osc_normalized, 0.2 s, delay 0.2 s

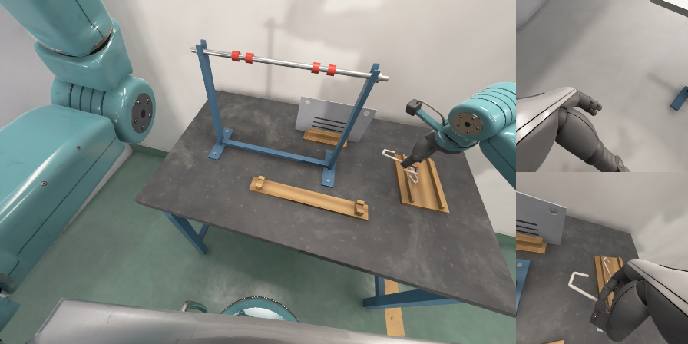R 511 -338 889, -9 27 -96, 64 -72 -27, 0, tips 18 39 106, 19 54 108, 7 45 63. L 520 91 1438, 63 -78 2, -75 -62 -22, 96, tips 15 12 123, 21 -106 124, 4 -106 125. Base. Camera 159 7 1306, 58 5 -81, 9 -100 0

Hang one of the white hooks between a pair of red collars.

[-0.010, 0.229, 0.065, 0.238, -0.101, 0.151, 1.00, 0.000, 0.000, 0.000, 0.000, 0.000, 0.000, 0.000, 0.000, 0.000, 0.000, 0.000, 0.000, 0.000, 0.000, 0.000, -1.00, 0.000, 0.000, 0.000, 0.000, 0.000, 0.000, 0.000, 0.000, 0.000, 0.000, 0.000, 0.000]
